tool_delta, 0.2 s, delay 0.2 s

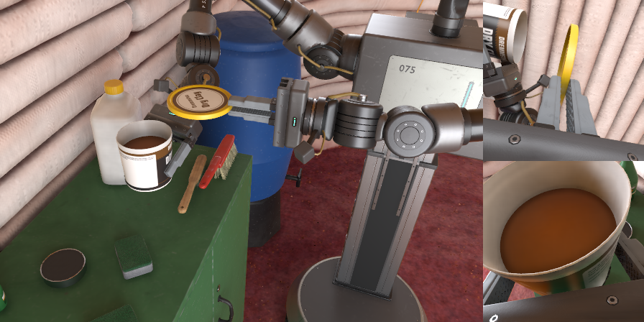R -172 524 713, -45 48 -76, -86 0 51, 96. L 1 363 663, -97 0 24, 0 -100 0, 8. Camera 768, 2 59 81, 100 -3 0

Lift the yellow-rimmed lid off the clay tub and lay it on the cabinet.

R446581540470500516492 L500500499500500500497
